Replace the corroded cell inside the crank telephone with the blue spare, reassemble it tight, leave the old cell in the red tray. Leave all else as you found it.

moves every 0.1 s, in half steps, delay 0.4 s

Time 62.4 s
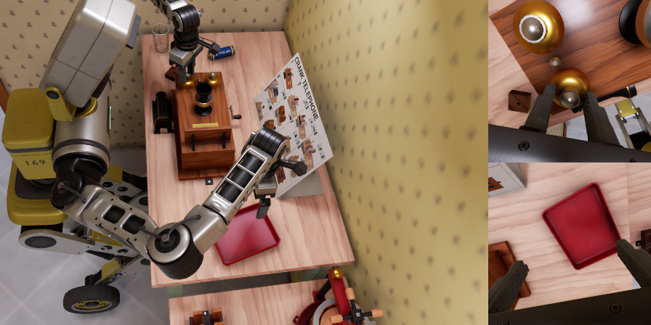C557 R531741379500600500516500401110e488697322 L480748485500600500435500424035e434700540

L500500500500612500500
L500500500498610501500e501506502
L500500500500610500500
L500500500500610500500
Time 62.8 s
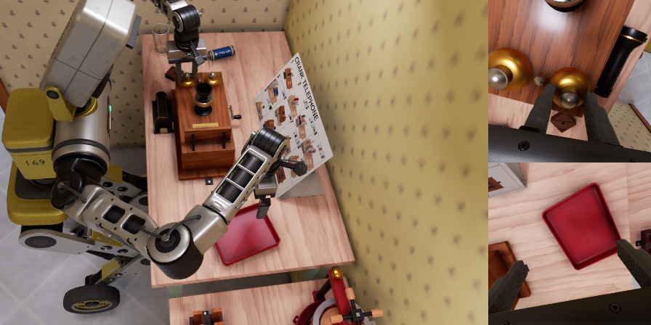C557 R531741379500600500516500401110e488697322 L480748485500600501400500496035e435702540

L500502500500612500500
L500500500500612500500e501508502
L500500500500610500500
L500500500500610500500e500502500
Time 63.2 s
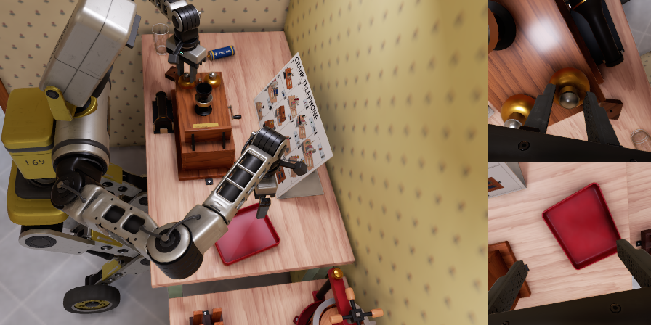C557 R531741379500600500516500401110e488696322 L479748484500600501430499571035e436704540

L501500502500610500500
L500500500500606500500
L500500500500576500500
L500500500500544500465
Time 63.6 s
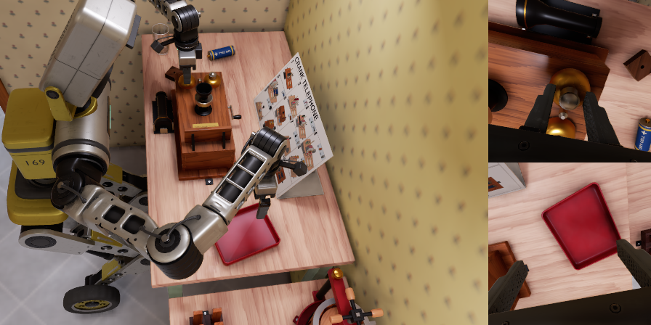C557 R531741379500600500516500401110e488697322 L480748484500600500505500600035e436705541

L500500500500520500500
L500500500500508500500
hold
hold
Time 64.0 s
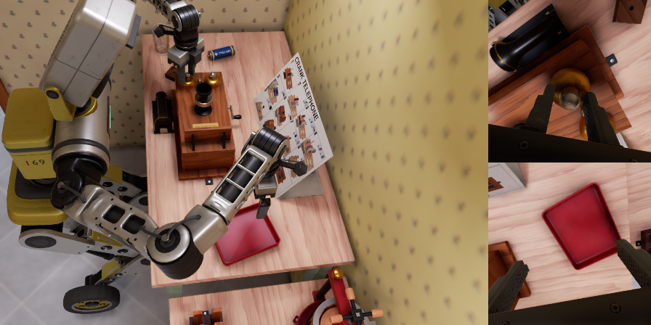C557 R531741379500600500516500401110e488696322 L480748485500600500565500576035e436707541

hold
hold
L499500498500454500500e497490499
L499500498500408500500
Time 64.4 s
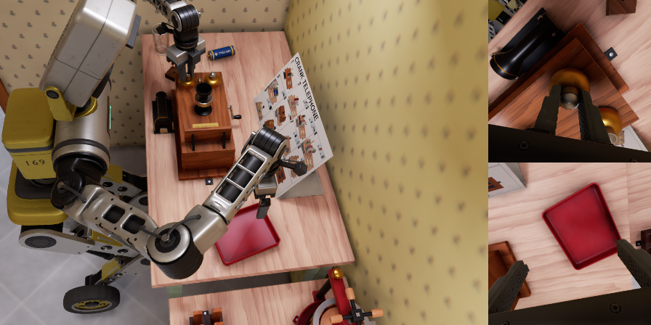C557 R531741379500600500516500401110e488696322 L480748485500600500569499572022e436707541

L500500500500390500500
L500500500500388500500
L500500500500388500500e496490499
L500500500500390500500
L500500500500390500500
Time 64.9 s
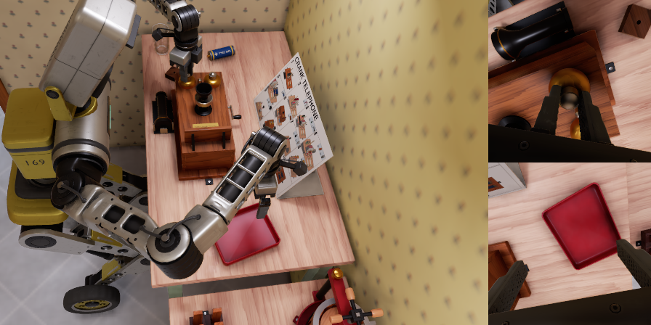C557 R531741379500600500516500401110e488696322 L480748485500600501522499597022e436705541

L500500500500388500500e496490499
L501500502500388500500
L501500502500390500500
L499500503500390500500e497490497
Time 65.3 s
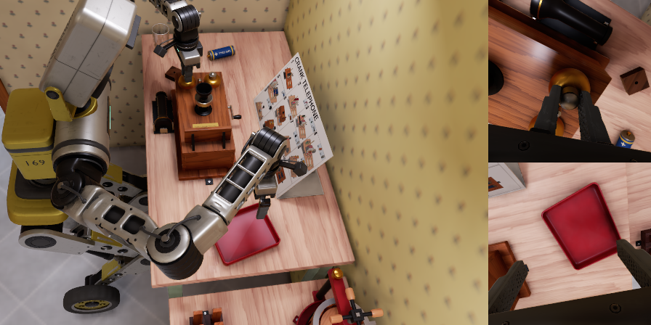C557 R531741379500600500516500401110e488697322 L480748484500600501443499582022e436704540

L499500503502388499500
L499500503502388499500
L499500503500388500500e495490497
L499500503500390500500
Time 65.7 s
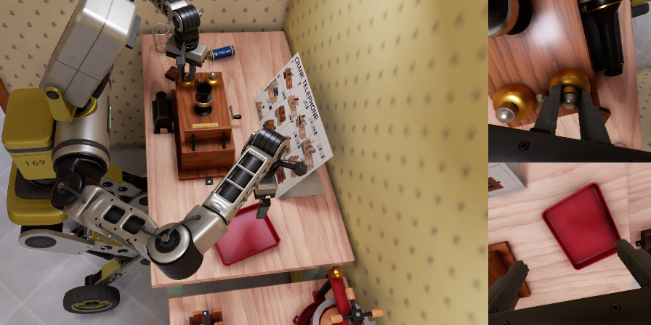C557 R531741379500600500516500401110e488697322 L480748484499600500401499514022e435702540

L499500503502390499500
L496500501502388499500e495488497
L496500501500388500500
L496500501500390500500
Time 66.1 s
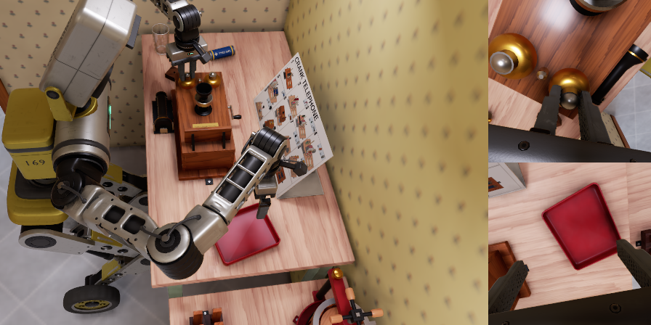C557 R531741379500600500516500401110e488697322 L480748484499600500423500436022e434700540

L496500501501390502500e495488497
L496500501501390502500
L496500499500390500500
L496500499501388502500
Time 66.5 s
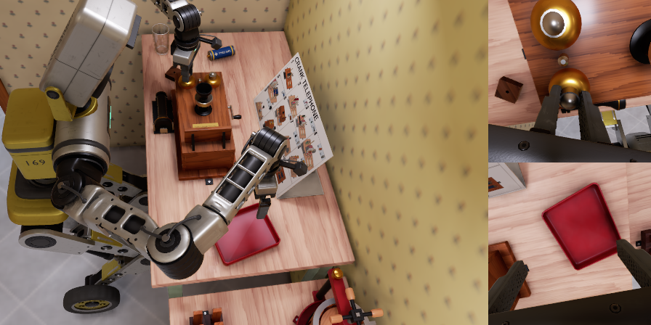C557 R531741379500600500516500401110e488697322 L480748485500600500496500400022e433698539

L497500499501388502500e496484495
L497500499500390500500
L497500499500390500500
L497498499501390502500e494484496
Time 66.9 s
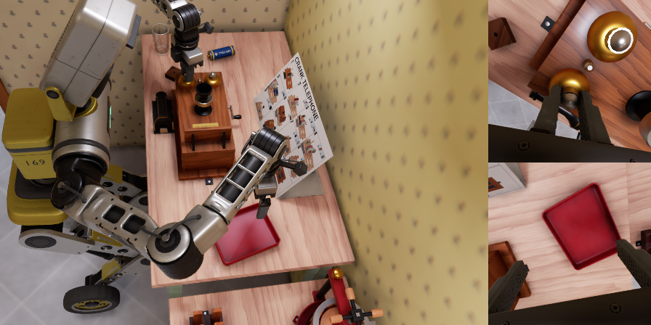C557 R531741379500600500516500401110e488696322 L480748485500600500571500430022e432696539

L497496499500394500500
L499496498500424500500
L499496498500456500500
L499498498500480500500
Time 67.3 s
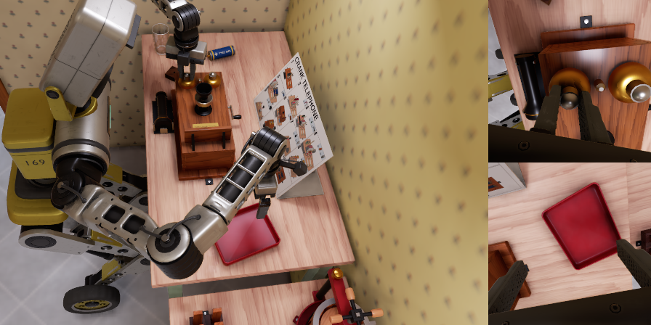C557 R531741379500600500516500401110e488697322 L480748485500600500600500504022e431693538

L500498500
hold
hold
L500482500
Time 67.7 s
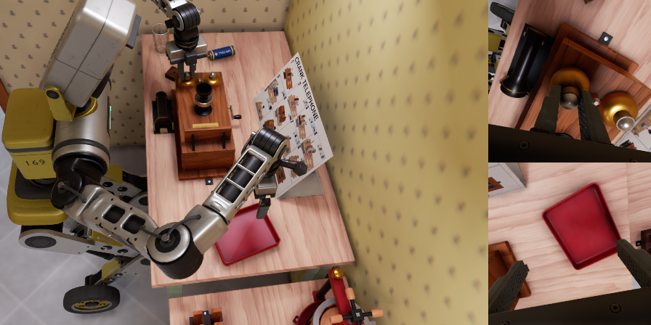C557 R531741379500600500516500401110e488697322 L480747485500600500590500543022e431691537

L501464502500502500500
L502462512500512500500
L505472530500524500500
L510492556500538500500
L515514577500550500500e471538522
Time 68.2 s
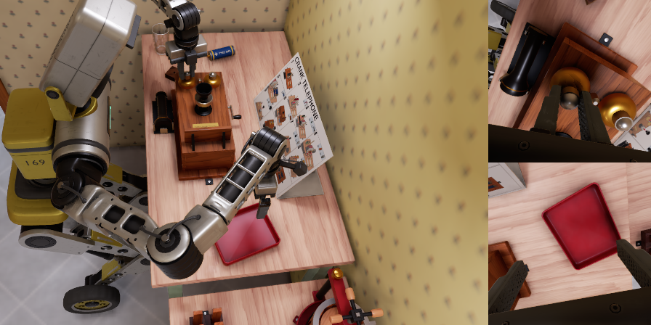C557 R531741379500600500516500401110e488697322 L480744485500600500590500543022e430691537

L516530589500558500500
L515540592500562500500
L514552590502564499500
L514564582502564499500
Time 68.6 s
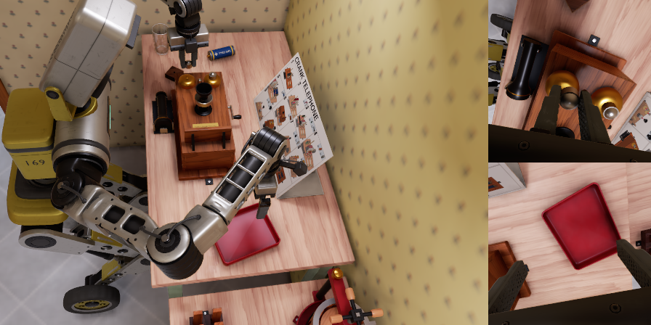C557 R531741379500600500516500401110e488697322 L481740493500600500598500522022e426696540

L511574568502564499500
L510584556502564499500
L509590539502562499500
L505590523500558500500
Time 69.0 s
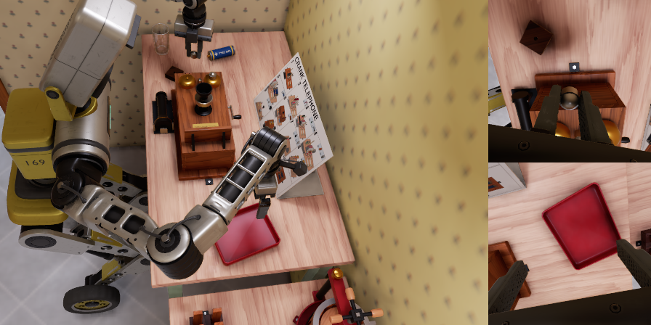C557 R531741379500600500516500401110e488697322 L484750513500600499597500476022e420707545

L501572510500542500500
L499552504500524500500
L500526500
L500506500500504500500
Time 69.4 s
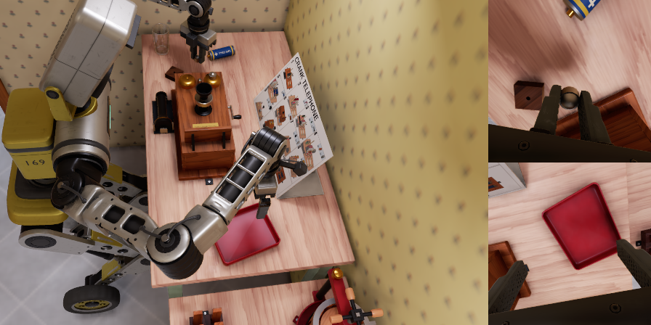C557 R531741379500600500516500401110e488697322 L486769524499600500576501435022e418713546

hold
hold
L500508500
L500518500
